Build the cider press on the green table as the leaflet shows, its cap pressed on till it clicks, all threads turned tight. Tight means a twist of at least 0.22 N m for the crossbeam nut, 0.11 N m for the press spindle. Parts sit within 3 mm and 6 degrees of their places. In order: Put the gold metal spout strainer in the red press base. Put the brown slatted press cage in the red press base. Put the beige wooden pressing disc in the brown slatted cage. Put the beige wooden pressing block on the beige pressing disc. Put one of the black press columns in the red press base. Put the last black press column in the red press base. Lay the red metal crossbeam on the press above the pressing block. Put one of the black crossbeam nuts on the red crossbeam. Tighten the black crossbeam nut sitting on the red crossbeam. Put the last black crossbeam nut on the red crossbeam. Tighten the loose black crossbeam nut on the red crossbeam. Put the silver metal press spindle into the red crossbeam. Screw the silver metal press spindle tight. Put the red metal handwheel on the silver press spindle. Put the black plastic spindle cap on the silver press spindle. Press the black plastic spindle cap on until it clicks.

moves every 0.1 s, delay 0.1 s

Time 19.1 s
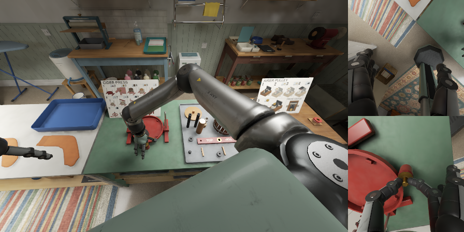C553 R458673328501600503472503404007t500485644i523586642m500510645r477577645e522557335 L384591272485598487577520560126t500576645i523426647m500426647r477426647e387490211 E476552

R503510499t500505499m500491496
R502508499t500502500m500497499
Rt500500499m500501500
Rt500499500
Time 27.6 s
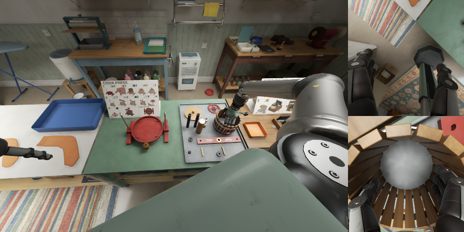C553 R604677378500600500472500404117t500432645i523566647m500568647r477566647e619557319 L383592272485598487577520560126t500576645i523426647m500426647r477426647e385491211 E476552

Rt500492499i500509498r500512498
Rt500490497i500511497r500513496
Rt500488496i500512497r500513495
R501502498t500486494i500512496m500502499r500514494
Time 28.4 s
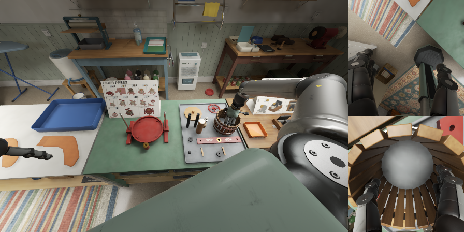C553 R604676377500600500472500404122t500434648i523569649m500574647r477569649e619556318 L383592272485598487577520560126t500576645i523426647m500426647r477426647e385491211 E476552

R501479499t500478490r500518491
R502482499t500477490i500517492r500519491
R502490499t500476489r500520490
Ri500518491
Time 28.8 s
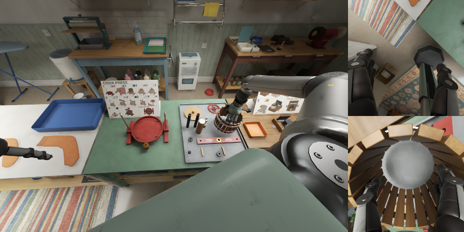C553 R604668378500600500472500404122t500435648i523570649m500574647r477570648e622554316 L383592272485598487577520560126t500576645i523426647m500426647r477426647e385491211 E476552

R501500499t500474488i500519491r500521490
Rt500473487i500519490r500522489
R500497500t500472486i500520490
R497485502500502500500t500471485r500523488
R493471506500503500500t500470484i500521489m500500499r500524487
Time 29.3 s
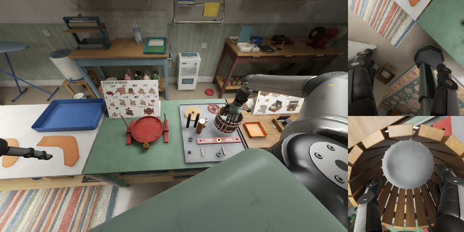C553 R604667377500600500472500404122t500435649i523570648m500575647r477570648e622553315 L383592272485598487577520560126t500576645i523426647m500426647r477426647e385491211 E476552

R487457510500505500500t500469484i500522489e490485512
R482450512500506500500t500468483i500523489m500499500r500525487e487481515
R475452516500507500500t500467482i500524488r500526486e479484521
R468462520499508500500t500466482r500527486
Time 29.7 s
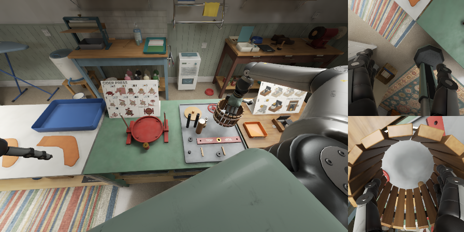C553 R598650382500600501466501406122t500434648i523570648m500574646r477569648e622548315 L383592272485598487577520560126t500576645i523426647m500426647r477426647e385491211 E476552

R459472524499508500500t500465481i500525487r500528485
R453480527500509500500t500465480i500526486
R450485526500510500500t500464479i500527485r500530484e443488539
R447486525500510501500t500463478i500528485r500531483e437486537
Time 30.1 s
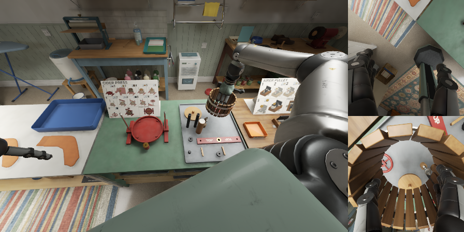C553 R580637393501600500453500412122t500434649i523570648m500574646r477569648e611543326 L383591272485598487577520560126t500576645i523426647m500426647r477426647e385490211 E476552

R445487523501511500500t500462478i500528485
R444491519500512500500t500462477i500529484r500532481
R443496514500511500500t500461476i500529483r500532481e428499525
R443500509500511500500t500460476i500530483r500533480e427502520
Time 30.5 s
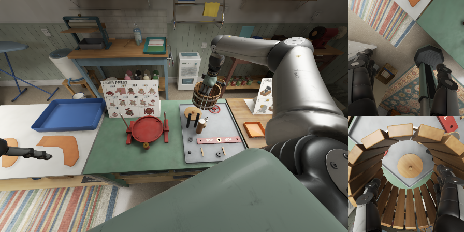C553 R556632403501600500438500421121t500435648i523570648m500574646r477570648e590539337 L383591272485598487577520560126t500576645i523426647m500426647r477426647e386490211 E476552

R442502503500512500500i500531482e429506515
R442506495500512500500i500532481m500501500r500535479
R443506490500511500500t500461476i500533481r500536478
R444505486500512500500t500460476i500534480r500537477e433509502
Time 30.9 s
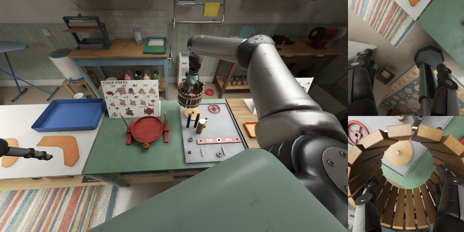C553 R526633406501600499424500435122t500434648i523569648m500574647r477569649e564541343 L384592272485598487577520560126t500576645i523426647m500426647r477426647e386490211 E476552

R445506482500512500500i500535480e435508499
R445506480500511500500r500538476e432512495
R446507476500511500500t500459475i500535479r500538476
R448506473500510500500r500538475e434512486
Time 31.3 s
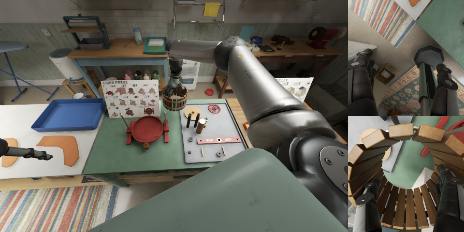C553 R499636400501600499413501450121t500435648i523571649m500574647r477571648e546543343 L384591272485598487577520560126t500576645i523426647m500426647r477426647e386490211 E476552

R452506469500510499500t500458474i500535477e436509486
R453506466500510500500t500457474r500538473
R456512463499509500500i500536476r500539472
R461519463499508499500i500536475
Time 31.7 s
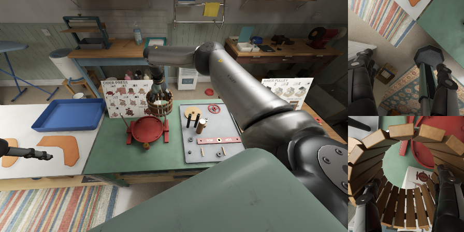C553 R478638389501600500407501463121t500436648i523571649m500574647r477571649e534544340 L384592272485598487577520560126t500576645i523426647m500426647r477426647e386490211 E476552

R466530464500507499500r500537473
R474536467500506500500r500536474
R484534471499505500500i500534475r500534475
R493526479i500534476r500534476
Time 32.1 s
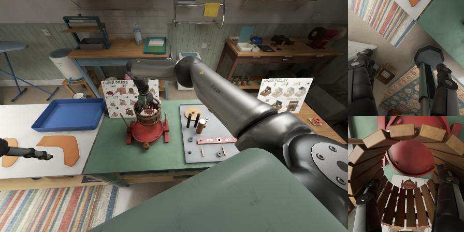C553 R460650376502600499404502474120t500436648i523572649m500574647r477571649e520553334 L384592272485598487577520560126t500576645i523426647m500426647r477426647e387490211 E476552

R502513486500501500500i500533477r500531478
Ri500531478r500530479
R511501492i500530479r500528480
R510501492i500529479r500526481
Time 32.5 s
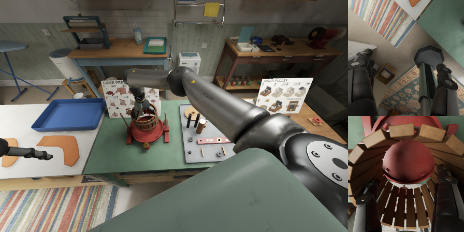C553 R455657372502600499403502476120t500436648i523571649m500574647r477571650e515558331 L384592272485598487577520560126t500576645i523426647m500426647r477426647e387490211 E476552

Ri500528480r500525482
Ri500527481
Ri500522483r500528485
Rr500529485
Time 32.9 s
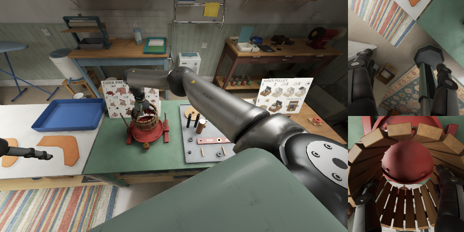C553 R455657373502600499403502476122t500433648i523569647m500573647r477568646e515558331 L384592272485598487577520560126t500576645i523426647m500426647r477426647e386490211 E476552

Ri500521488r500530485
hold
Ri500524489r500531484
Ri500525490r500532484
Rr500531484
Ri500525490r500533483
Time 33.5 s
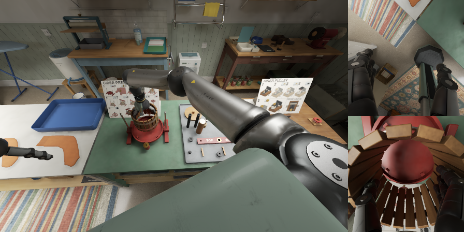C553 R455657373502600499403501476122t500434648i523569646m500573647r477568647e515558331 L384592272485598487577520560126t500576645i523426647m500426647r477426647e386490211 E476552

Ri500526489r500534482
R511504487i500527487r500535481
R511506480500500499500i500529486r500536480
R511508476501500499500i500530485r500536479
R510508473i500530484
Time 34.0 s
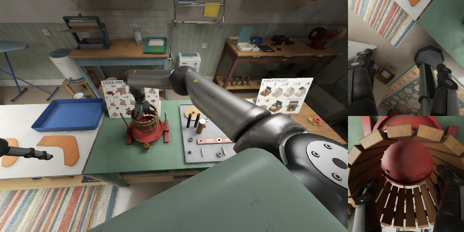C553 R456658370502600500403502477122t500434648i523569648m500573647r477569649e518558333 L384592272485598487577520560126t500576645i523426647m500426647r477426647e387490211 E476552

R508508477500499499500i500531482r500537477
R506507485i500531481
R505507492500500500500i500534478r500538476
R505508495i500536476r500539475
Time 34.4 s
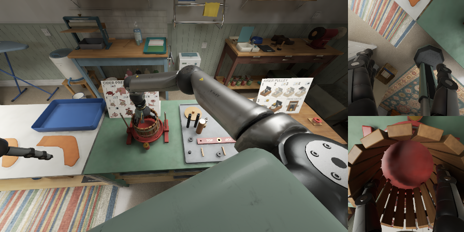C553 R457661363502600501403503476122t500434648i523569650m500574647r477569649e522559335 L384591272485598487577520560126t500576645i523426647m500426647r477426647e386490211 E476552

R505505497i500537475r500540474
Ri500537474
R504499497i500535475r500541473
Ri500533477r500541472
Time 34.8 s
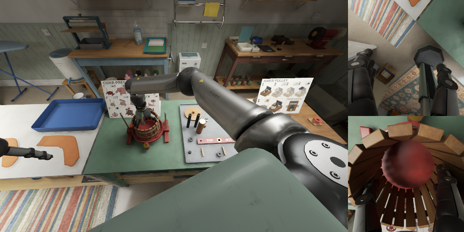C553 R457664362502600501403502476121t500435648i523570650m500574647r477570649e523560335 L384592272485598487577520560126t500576645i523426647m500426647r477426647e386490211 E476552

Ri500531478r500541471
Ri500529479r500541471
R505501497i500527480
R505501498i500525481r500540471
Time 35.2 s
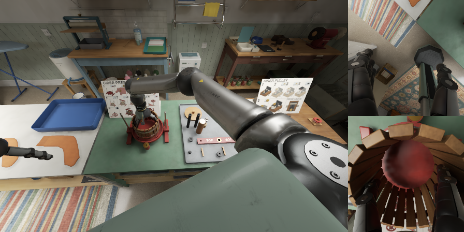C553 R457664362502600501403502476121t500435648i523571650m500574647r477570649e523560335 L384592272485598487577520560126t500576645i523426647m500426647r477426647e386490211 E476552

R505504498i500520484r500539472
R505506497r500538473
R505508496i500522488r500537474
R505507497i500524489r500536475
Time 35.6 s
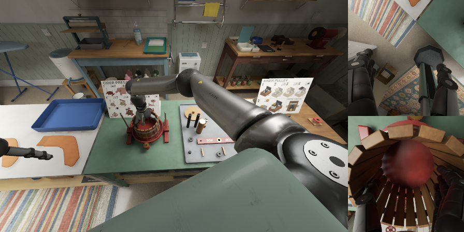C553 R457666362502600501403502476121t500435648i523569645m500574647r477570650e522562334 L384592272485598487577520560126t500576645i523426647m500426647r477426647e386490211 E476552

R506505497r500535476
R506502497i500524490r500534477
Rr500531478
Rt500472486i500508496m500499500r500519487
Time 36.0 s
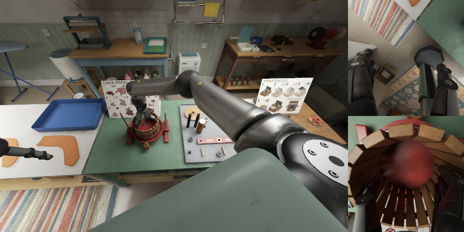C553 R457667363502600501403502476121t500435648i523570645m500574647r477570650e522563334 L384592272485598487577520560126t500576645i523426647m500426647r477426647e386490211 E476552

Rt500491495i500499500m500495500r500504495
Rt500496496i500497500r500501496
Rt500498497i500499500m500496499r500500498
Rt500498500i500498501m500499501r500501500
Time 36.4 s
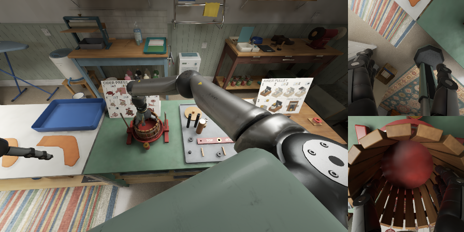C553 R457667362501600500403501476116t500435646i523566646m500569647r477567647e522563334 L384592272485598487577520560126t500576645i523426647m500426647r477426647e386490211 E476552

Rt500510502i500492502m500493502r500493501
Rt500522503i500487503m500487503r500488503
Rr500488502
R504501496t500490497i500507498m500503498r500505498
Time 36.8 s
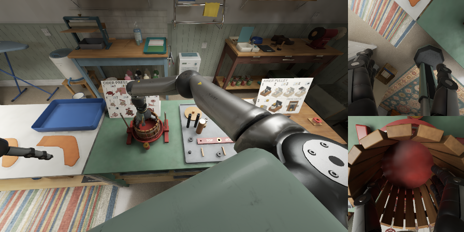C553 R457667362502600501403502476095t500447648i523557649m500560649r477559649e522563334 L384592272485598487577520560126t500576645i523426647m500426647r477426647e386490211 E476552

R503501496i500511498
R503501496
R504501496m500504499
Ri500502499
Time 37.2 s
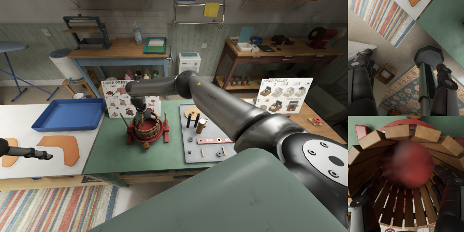C553 R457667362502600501403502476112t500434646i523565647m500565647r477564647e521563334 L384592272485598487577520560126t500576645i523426647m500426647r477426647e386490211 E476552

R506501497 L501500498
Ri500502499
R505497497t500504500i500499500m500498500r500498500
R505484497t500508500i500495500m500494500r500494500
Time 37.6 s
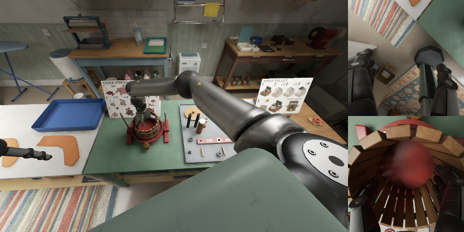C553 R457667362502600501403502476114t500434645i523565647m500566647r477565647e521563334 L383592272485598487577520560126t500576645i523426647m500426647r477426647e386490211 E476552

R506470497t500510500i500492500m500491500r500491500 L504500499
R508460498500500500500t500509500i500489500m500490500r500490500e490477497
R512460501i500489500m500489500r500489500e489467497
R521472507t500505500i500489500m500489500r500489500e494475499
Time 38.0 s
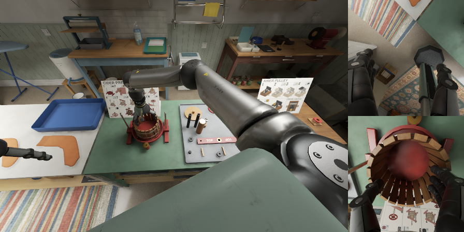C553 R458651363502600502403502476092t500444645i523554647m500554647r477554647e526550338 L384592272485598487577520560126t500576645i523426647m500426647r477426647e386491211 E476552

R532486513t500505500i500489500m500489500r500488500e504489502 Le497505511
R545495519499500500500t500506500i500488500m500489500r500488500
R552498525499499501500t500507500i500488500m500488500r500488500
R557502525t500509500i500488500m500488500r500488500
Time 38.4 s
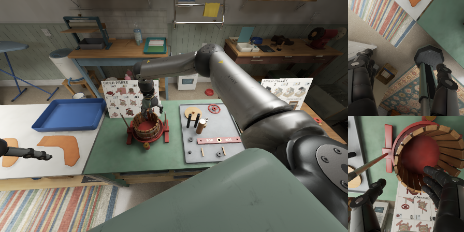C553 R472646370501600501403502476076t500449645i523542647m500543647r477541647e537545341 L384592272485598487577520560126t500576645i523426647m500426647r477426647e387490211 E476552

R557502526500499500500t500509499i500488500m500488500r500488500
R555505524500499500500t500510499i500488500m500488500r500489500
R554510524500499500500t500509500i500495500m500495500r500495500
R552517524t500510500i500495500m500495500r500496500
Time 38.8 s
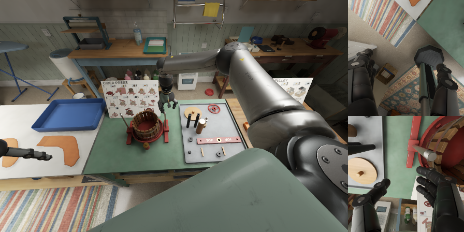C553 R496647382501600501403501474052t500458645i523528647m500529647r477528647e555545344 L383592272485598487577520560126t500576645i523426647m500426647r477426647e386491211 E476552

R552523524500499500500t500511500
R550526522i500499500m500499500r500499500
R550528522500499501500t500511497i500493498m500493498r500493498
R550529522t500501500i500499500m500499500r500499500
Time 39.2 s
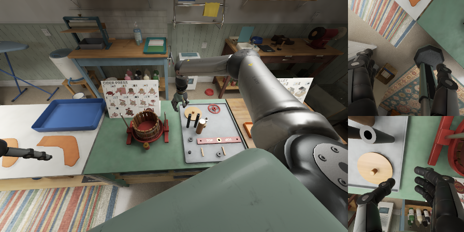C553 R517658393500600500404500473039t500469645i523525647m500526647r477526647e567549343 L383592272485598487577520560126t500576645i523426647m500426647r477426647e386491211 E476552

R549529521500499500500t500502500
R548528520t500505500i500499500m500499500r500499500e480523499
R545526518t500499500i500502500m500501500r500502500e476524500
R535519514t500501500e475526498
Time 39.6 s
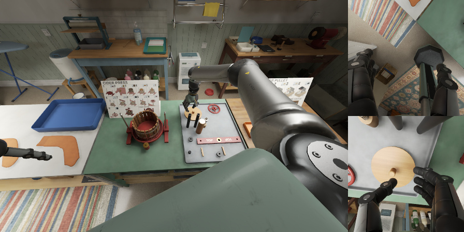C553 R538670403500600500404500472032t500473644i523523646m500524646r477523646e570557343 L383592272485598487577520560126t500576645i523426647m500426647r477426647e385491211 E476552

R524513508e475525497
R514507501500500500500
hold
hold
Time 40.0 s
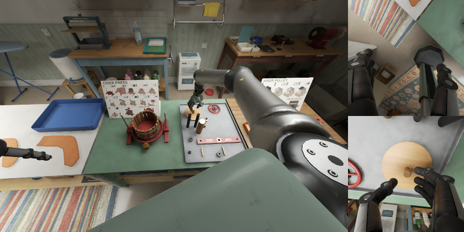C553 R546675407500600500404499471034t500473644i523525646m500524646r477525646e568564342 L383592272485598487577520560126t500576645i523426647m500426647r477426647e386491211 E476552

R500509495
R499518494
R500522493
R502521494i500499500m500499500r500499500 L503500500
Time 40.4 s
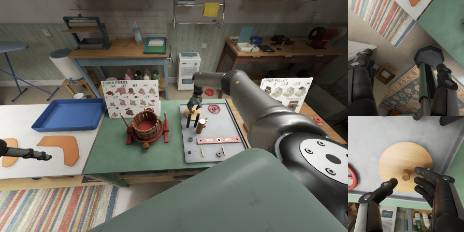C553 R545681407500600500404500471033t500473644i523525646m500525646r477525646e564569341 L383592272485598487577520560126t500576645i523426647m500426647r477426647e386491211 E476552

R503518494i500500501m500501500r500500501
R503513494t500503500i500499500m500499500r500499500
R503507493t500500501
Rt500503501i500497500m500497501r500497500
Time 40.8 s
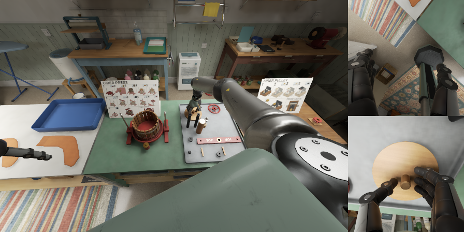C553 R545687407500600500404500471032t500474644i523525647m500524646r477525647e560575340 L383592272485598487577520560126t500576645i523426647m500426647r477426647e386491211 E476552

R503500493t500503500i500497500m500498500r500497500
Rt500508498i500495499m500496499r500495499
Rt500513496i500492498m500493498r500492498
Rt500512496i500492498m500493498r500493498
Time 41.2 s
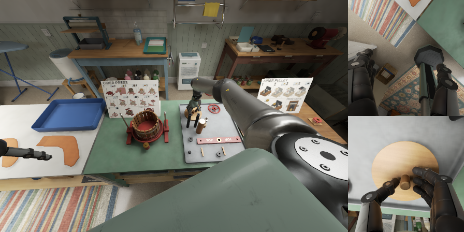C553 R545687407500600500404500471024t500479644i523521646m500521646r477521646e559575340 L383592272485598487577520560126t500576645i523426647m500426647r477426647e386491211 E476552

R503497493t500509497i500494499m500494499r500494499
R503493493t500507498i500496499m500494499r500496499
R504487494i500497500m500493499r500496500
R504481494i500497500m500491498
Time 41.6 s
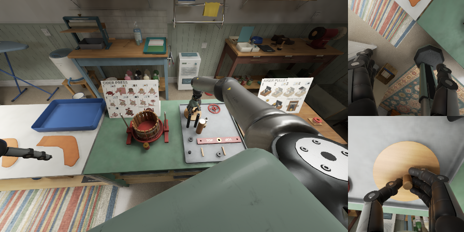C553 R545684407500600500404500471015t500486642i523513645m500519647r477513644e562572340 L383592272485598487577520560126t500576645i523426647m500426647r477426647e386491211 E476552

R503478494m500490497r500497500
R503481495t500506499i500497500m500489497
R503489495r500498500
hold
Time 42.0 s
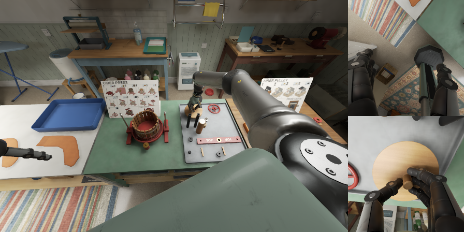C553 R545677407500600500404500471015t500486643i523511645m500519647r477511645e567566342 L383592272485598487577520560126t500576645i523426647m500426647r477426647e385491211 E476552

Rt500507498i500498500m500488497r500498500
Rt500508497m500487496
R501498495r500498500
R493490494i500498499
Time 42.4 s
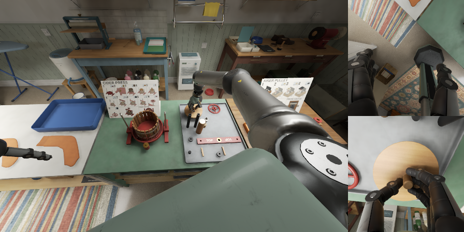C553 R545677406500600500404500471014t500486643i523509645m500519648r477509645e567566342 L383592272485598487577520560126t500576645i523426647m500426647r477426647e386491211 E476552

R484480493t500508497m500486495
R475469491500500501500
R468461489
R465456487499500501500
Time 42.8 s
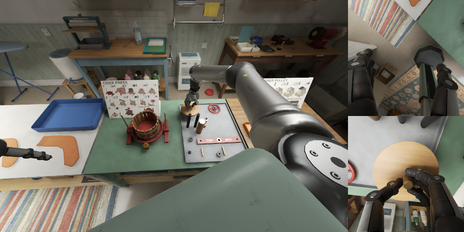C553 R535666405499600500404499471014t500486643i523507644m500519648r477508645e569560342 L383592272485598487577520560126t500576645i523426647m500426647r477426647e386491211 E476552

R467456484499500502500
R469455479
R473457475499500501500
R476459471499500502500
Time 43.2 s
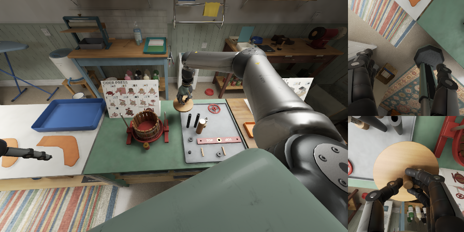C553 R518644397497600500404497471014t500487643i523507644m500519648r477508645e572546343 L383592272485598487577520560126t500576645i523426647m500426647r477426647e386490211 E476552

R478459468e487474500
R481461464499500501500e485468499
R484465462499500501500e486471498
R489474467e486481499
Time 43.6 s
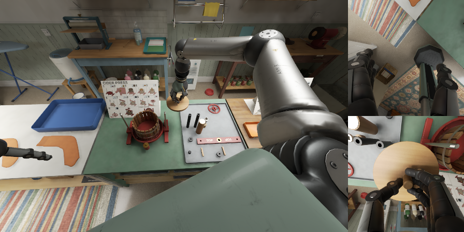C553 R510628384495600500404495471014t500487643i523507644m500519648r477508645e575536341 L383592272485598487577520560126t500576645i523426647m500426647r477426647e386490211 E476552

R494482476499500501500e484486500
R499491488e481492502
hold
R502500499
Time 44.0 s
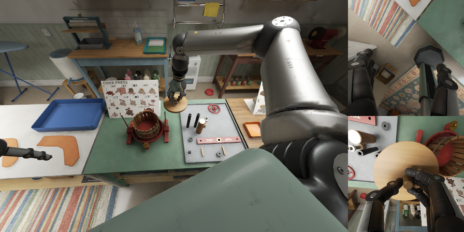C553 R506622376494600499404494471014t500487643i523507644m500519648r477508645e578529340 L383592272485598487577520560126t500576645i523426647m500426647r477426647e386491211 E476552

hold
hold
hold
hold
R503500498
